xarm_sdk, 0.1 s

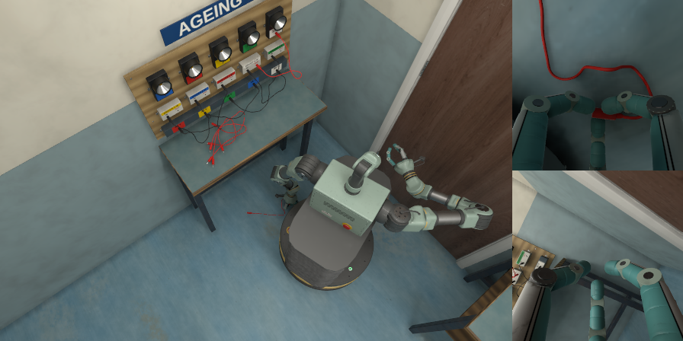R 449 -63 707, 61 79 0, 0 0 -100, 21, tips 0 -19 147, 16 9 147, -16 9 147. L 130 333 27, -12 0 -99, 45 89 -6, 12, tips 0 14 131, 11 -6 131, -13 -7 132. Base. Camera -677 -53 2298, 35 28 -89, 57 -82 -3
right.set_servo_cartesian([449.2, -62.6, 706.6, -89.8, 0.1, -37.9])
right.set_gripper_position(128)
right.move_thumb(0.0, -18.7, 147.0)
right.move_index(16.4, 9.4, 146.6)
right.move_middle(-16.0, 9.0, 146.8)
left.set_servo_cartesian([129.5, 333.3, 27.0, -176.7, -6.4, 152.6])
left.set_gripper_position(71)
left.move_thumb(0.0, 14.0, 131.1)
left.move_index(11.3, -5.6, 131.3)
left.move_middle(-13.5, -7.2, 132.0)
base.move(0.0, 0.0, 0.0)

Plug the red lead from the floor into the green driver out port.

right.set_servo_cartesian([449.1, -62.8, 706.6, -89.8, 0.1, -37.9])
right.move_thumb(0.0, -18.1, 146.2)
right.move_index(16.2, 10.2, 146.2)
right.move_middle(-15.7, 8.7, 146.1)
left.set_servo_cartesian([156.2, 334.8, 63.2, -174.4, -10.9, 152.3])
left.set_gripper_position(0)
left.move_thumb(0.0, 13.7, 130.3)
left.move_index(6.3, -6.6, 129.3)
left.move_middle(-6.5, -4.2, 128.0)
